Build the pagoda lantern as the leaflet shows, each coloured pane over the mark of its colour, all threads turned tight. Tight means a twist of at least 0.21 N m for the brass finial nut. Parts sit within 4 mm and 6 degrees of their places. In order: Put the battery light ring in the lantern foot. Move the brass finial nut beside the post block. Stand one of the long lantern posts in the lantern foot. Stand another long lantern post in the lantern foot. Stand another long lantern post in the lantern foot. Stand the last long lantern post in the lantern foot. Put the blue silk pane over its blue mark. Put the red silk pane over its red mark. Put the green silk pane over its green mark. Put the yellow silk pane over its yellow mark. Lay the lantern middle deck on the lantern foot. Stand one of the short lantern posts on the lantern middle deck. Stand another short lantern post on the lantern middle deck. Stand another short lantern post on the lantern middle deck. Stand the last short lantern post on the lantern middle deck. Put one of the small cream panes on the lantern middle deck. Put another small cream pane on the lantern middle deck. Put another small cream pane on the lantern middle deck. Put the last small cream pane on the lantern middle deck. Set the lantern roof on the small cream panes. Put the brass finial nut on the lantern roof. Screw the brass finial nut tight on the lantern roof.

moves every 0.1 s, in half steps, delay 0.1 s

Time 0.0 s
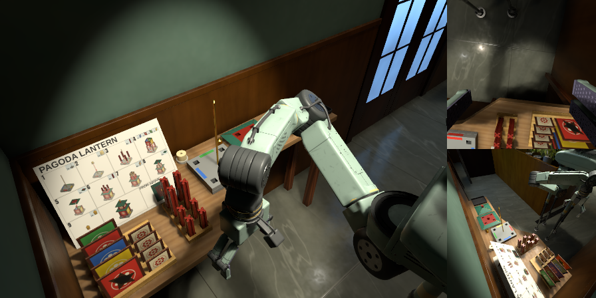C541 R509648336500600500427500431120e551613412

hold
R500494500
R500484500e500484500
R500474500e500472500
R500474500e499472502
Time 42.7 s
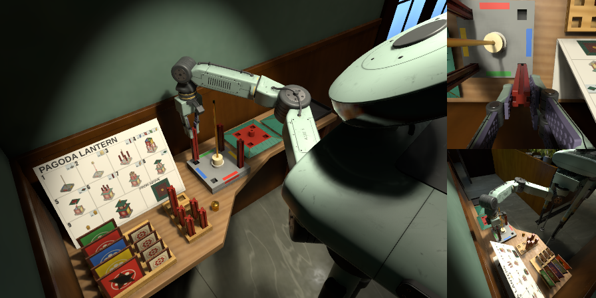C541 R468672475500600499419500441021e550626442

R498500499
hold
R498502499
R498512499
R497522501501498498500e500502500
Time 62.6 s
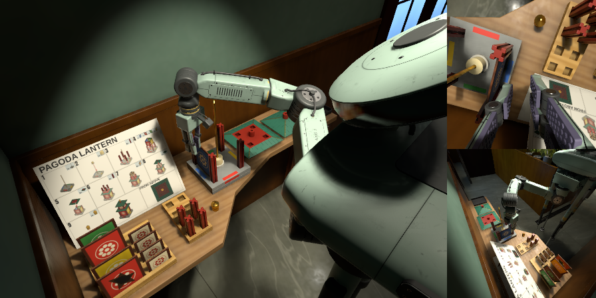C541 R470669447499600500444500417024e559626441

R438512428500462500500e438504502
R440512429500464500500e437504500
R439512426499464502500e434506498
R438512428499462502500e433506495
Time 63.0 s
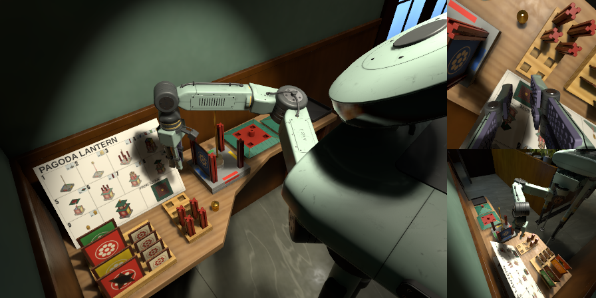C541 R459672433500600500465500406024e545627442

R442512430500464500500e432506492
R442512430500464500500e428504487
R438510428500462500500
R439510431500464500500
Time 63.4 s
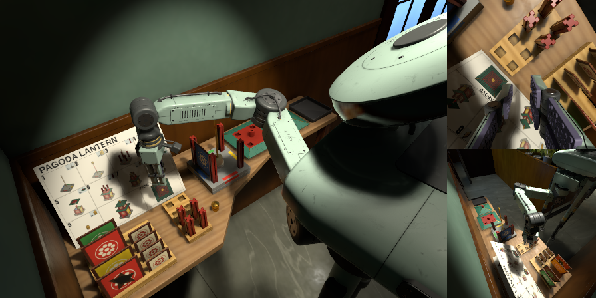C541 R444675415500600500496500400024e530628440

R442512430499464502500
R442512430499464502500e432502473
R441512427500464500500
R440510429500464500500
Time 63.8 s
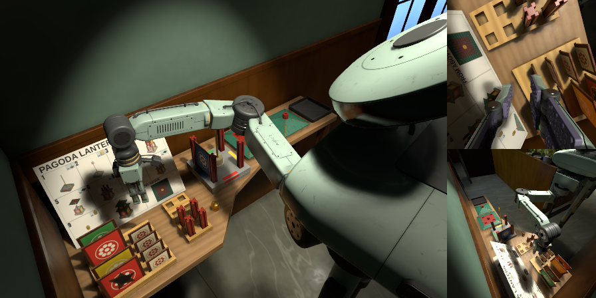C541 R431677400500600500524500403024e513629434

R440512429499464502500
R442512433499466502500e432508457
R448510439500468500500e440504457
R456506448500472500500e453502462
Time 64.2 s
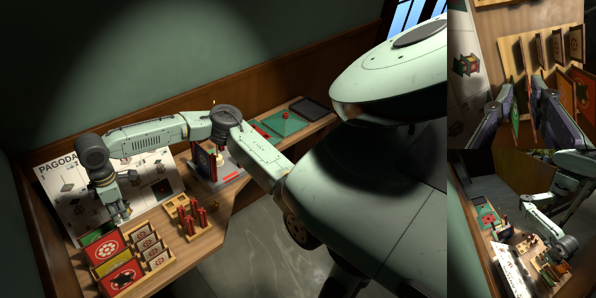C541 R418680385501600500549499413024e497631425

R469506465501482503500e469502474
R484504481501490503500e485500486
R493502491
hold
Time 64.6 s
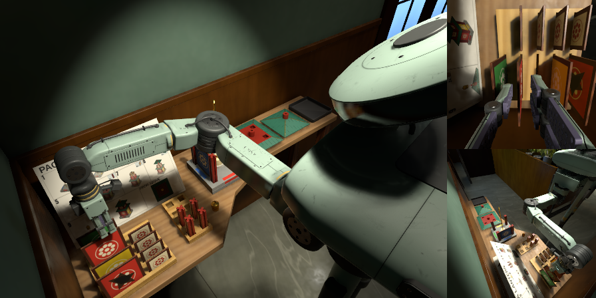C541 R411681376501600500562500421024e489631419

hold
hold
R497512501
R497528501499500502500
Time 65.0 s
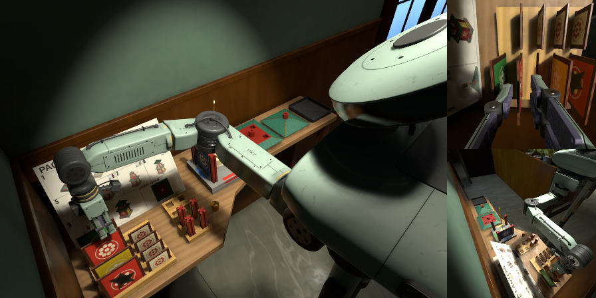C541 R411681376500600500562500422024e489631419

R498540499
R500546500
R500536500
R500522500500500500476
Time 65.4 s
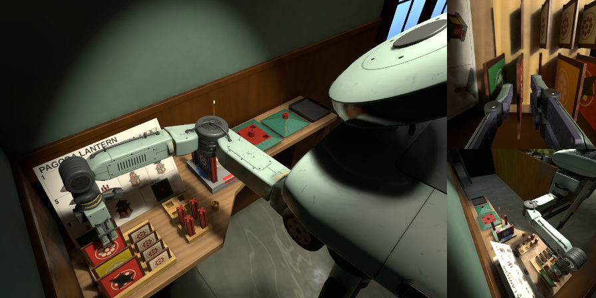C541 R410689376499600500562500422024e489636420

R500510500
hold
R500502500
hold
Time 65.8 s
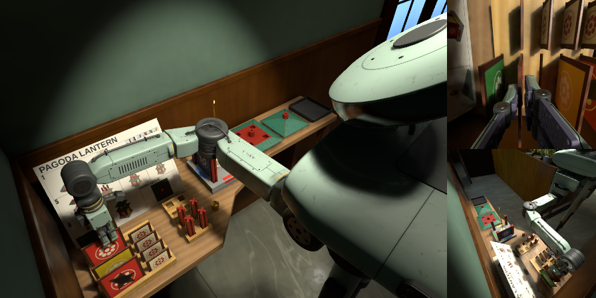C541 R410692376499600500562500422004e489638420

hold
R500486500
R500470500e501480498
R502442501e500464496
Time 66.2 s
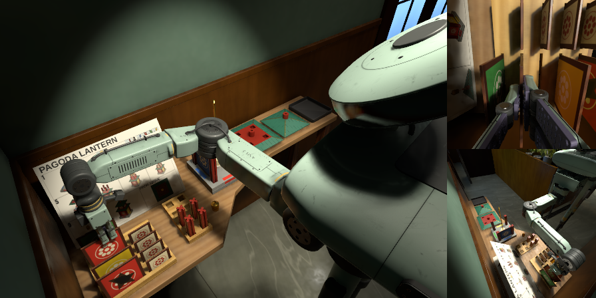C541 R410690376499600500562500422003e489637420

R506420501e503456495
R514406504e508454498
R525402508e517454503
R547410514e535454516
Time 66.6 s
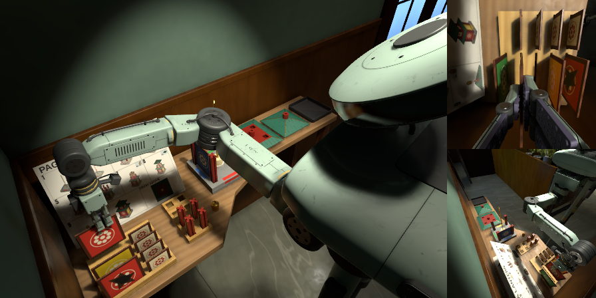C541 R413672376499600500562500422003e490629419

R568428519e551462528
R585450530499502497500
R594472538499502497500e583474545
R594484549e599468545
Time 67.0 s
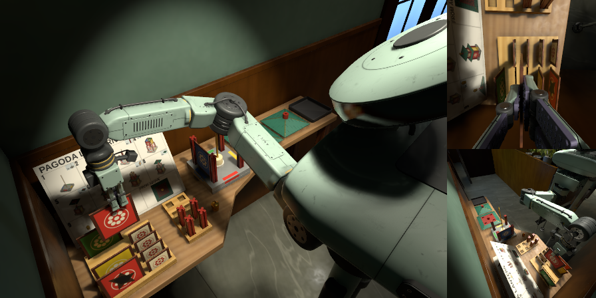C541 R428658382499600500561501421003e501621425

R590486556e596480539
R585488565e592498537
R581488572499502497500e593506532
R577486574e591502524
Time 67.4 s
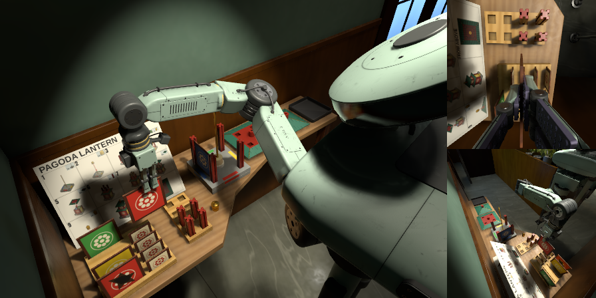C541 R447655395499600500561501421003e523617435

R578486577e601484514
R574486579e601482507
R573486581e592498506
R570486582e582506503
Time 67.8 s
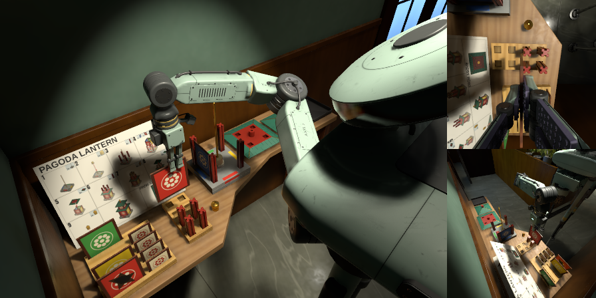C541 R463652411499600500561500420003e544615438

R567488582501502498500e585486490
R567488582e581484485
R567486582e572500489
R566488584e562508490
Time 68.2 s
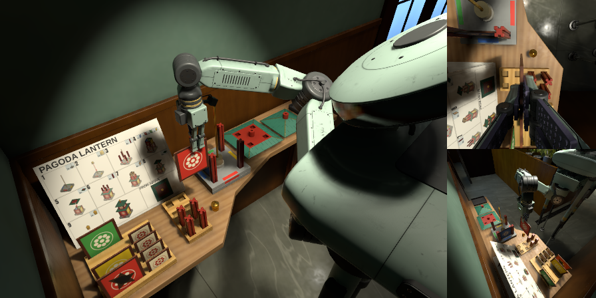C541 R478649430500600500560500420003e562614437

R565490583e562486479
R566490584500502500500e558484477
R567490582e546500486
R564496580e537512492
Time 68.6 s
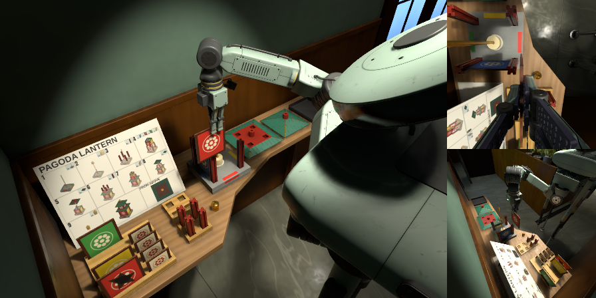C541 R493646448499600499559500420003e576613434

R557502572e530510492
R538510549e523496488
R523514528e515482486
R509508512e508484491
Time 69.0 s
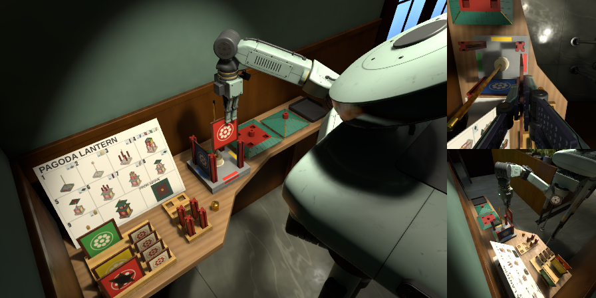C541 R503647461500600499559500420003e583615432

hold
hold
R500500500500502500500
R500500500
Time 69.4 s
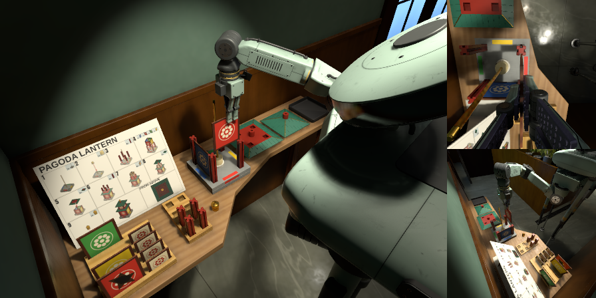C541 R504648462500600500559500419003e584613431

hold
R498502499
R498506499
R498512499
R498520499
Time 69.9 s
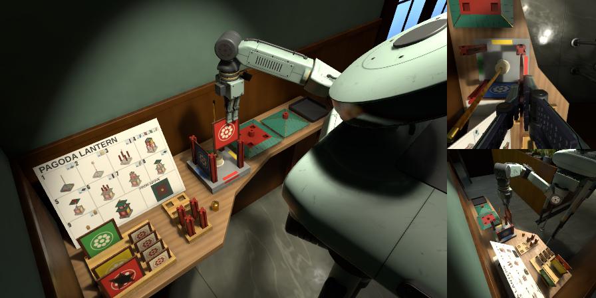C541 R504648462500600500559500419003e584613431

R498524499
R500516500
hold
hold
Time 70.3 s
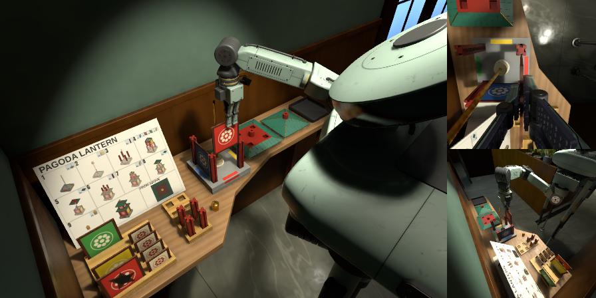C541 R503653462500600500559500419003e585615431

hold
R500512500
R500526500
R500544500e509514501
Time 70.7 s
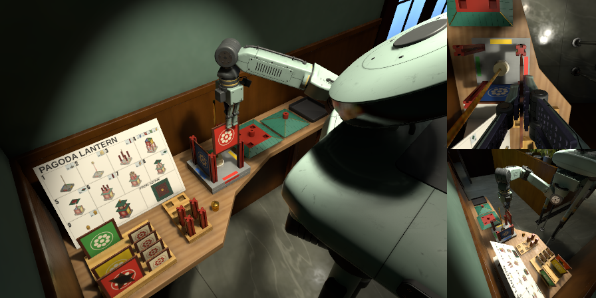C541 R503655462500600500559500419003e585616432

R500556500
R500564500
R500566500
R500566500e510528503
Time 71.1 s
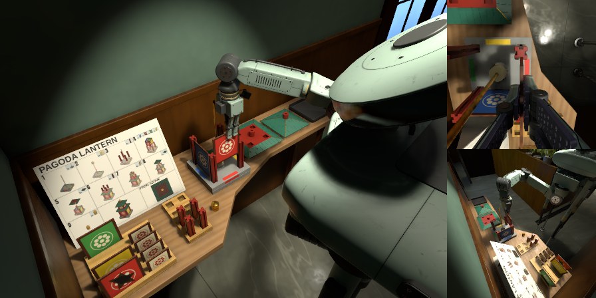C541 R503667462500600499559500419003e587621432

R500564500
R500558500
R500550500
R500536500
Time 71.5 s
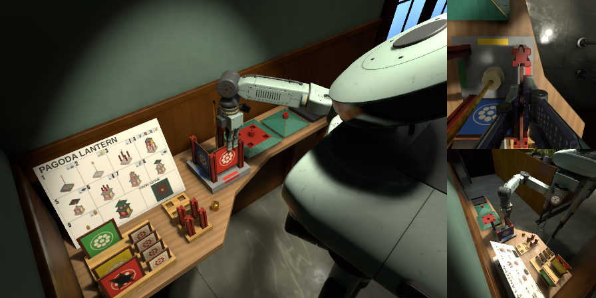C541 R503680462500600500559500419003e589628433

R500522500
R500510500
hold
hold
R500502500500500500511
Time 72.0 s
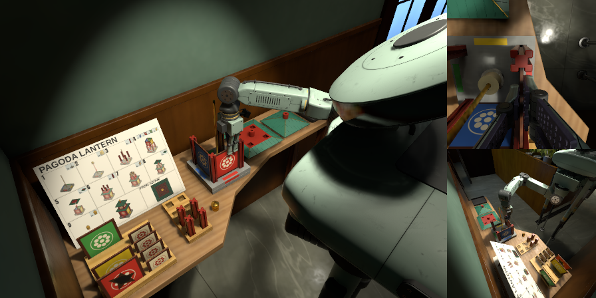C541 R503685462500600500559500419003e589631434

hold
hold
hold
hold
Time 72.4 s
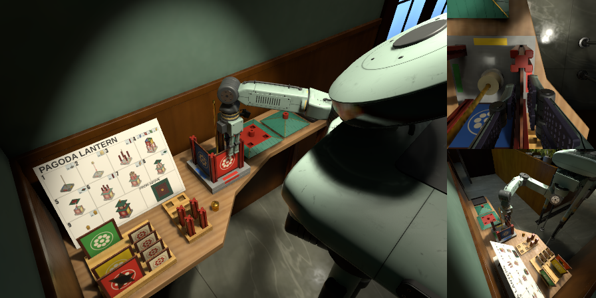C541 R503685462500600500559500419017e589631434

hold
R500494500
R500480500e499484497
R499462497e498474496
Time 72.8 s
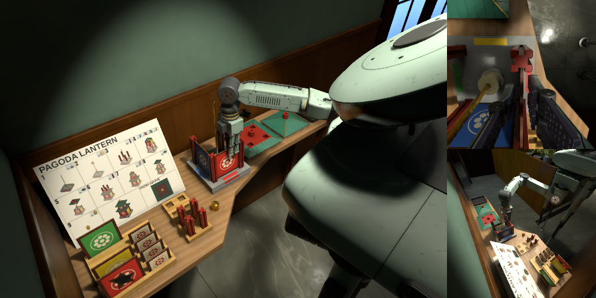C541 R503684462500600500559500419017e589631434

R496444495e492472498
R481440477e487468499
R462454451500498500500e475470503
R445472432500498500507e464476509
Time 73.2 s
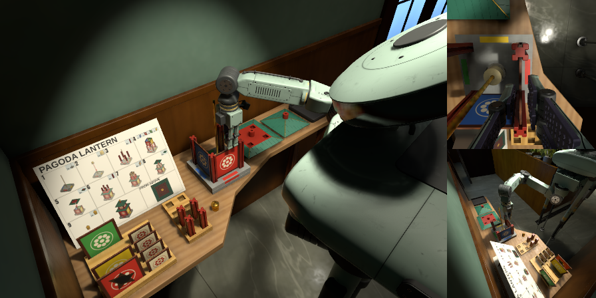C541 R502674460499600500559500419017e587625433

R435488422e455480513
R436500420e450484514
R434506416498498499500e441488516
R430508418e434490517
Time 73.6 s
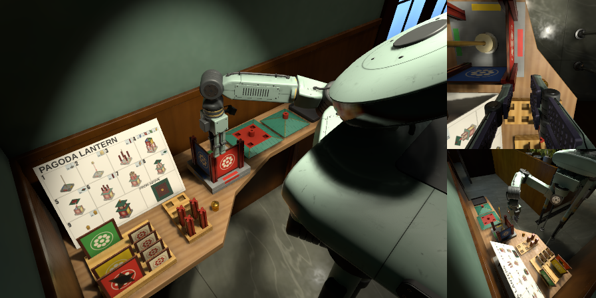C541 R489670444500600500559500419024e578620436

R430510423e431490514
R426512425e423492512
R421512429e415492510
R420512436500498500500e413494506
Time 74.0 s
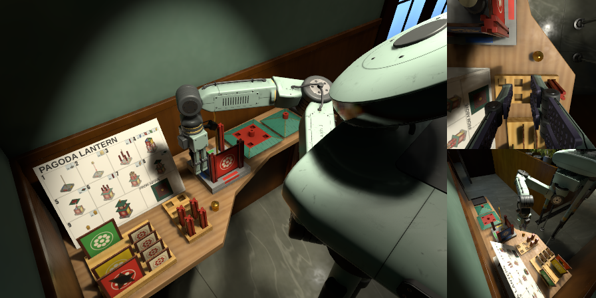C541 R473672426500600500560500420024e562617439

R415510435e404496501
R417510441e405498495
R415510444e406500490
R410512444501498503500e403500484
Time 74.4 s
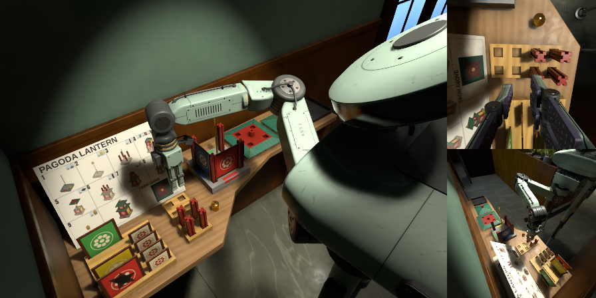C541 R455675412501600500561499420024e541616438

R411512447e404502477
R408510447e403506472
R409510450e407510468
R408512452e409514462
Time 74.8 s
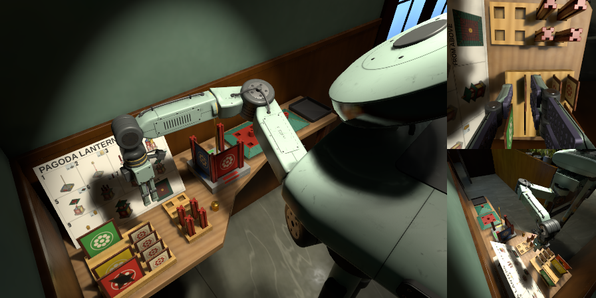C541 R436677400501600500561499421024e519617433

R407512453e408514455
R412510457499498502500e417514452
R422508463
R434508470501498503500
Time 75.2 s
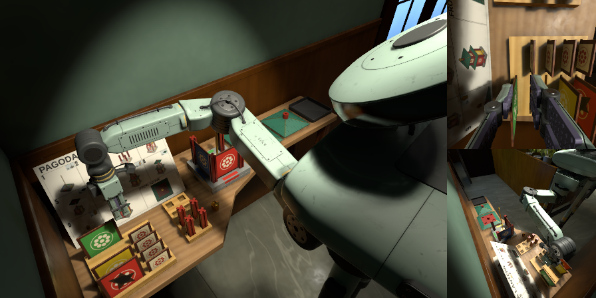C541 R416680389501600499562499421024e499620423

R451508480
R469504489
hold
hold
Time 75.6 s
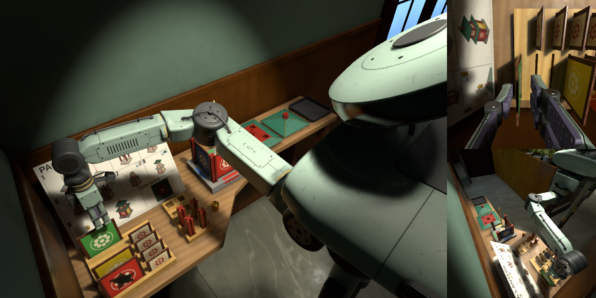C541 R405681384501600500562499422024e489623416

R499500502
hold
R500500500
R500508500
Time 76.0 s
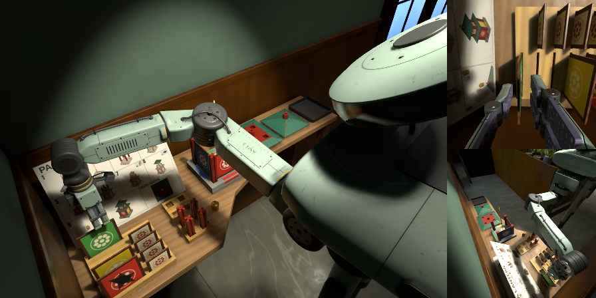C541 R404681384500600500562500422024e489623416

R498522499
R498536499e499510502
R500544500
R500540500
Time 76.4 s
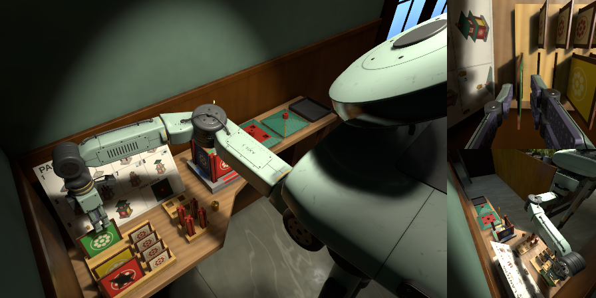C541 R404685384500600500562500422024e489624416

R499528502
R499516502500500500476
R500508500
hold
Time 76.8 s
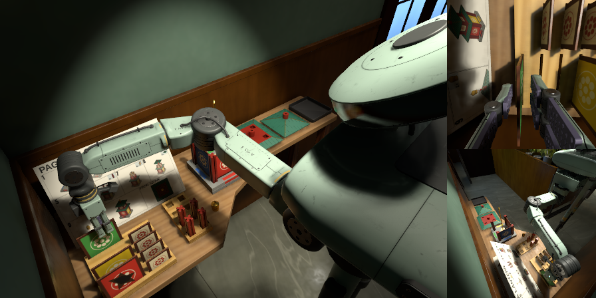C541 R404692384500600500562500422023e488628417

hold
hold
hold
hold
